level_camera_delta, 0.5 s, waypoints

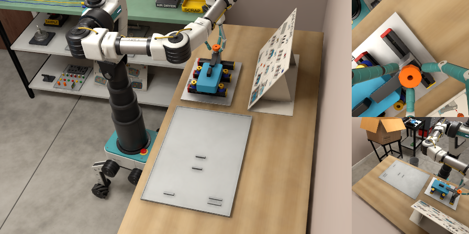R 71 1243 1614, 0 100 0, 100 0 7, 43, tips 0 -28 200, 24 14 199, -24 14 199. Base. Camera 1375, -7 72 69, 100 9 0

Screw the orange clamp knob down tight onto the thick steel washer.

R500500500500427500500t500501500i500500500m501499500 B500500500
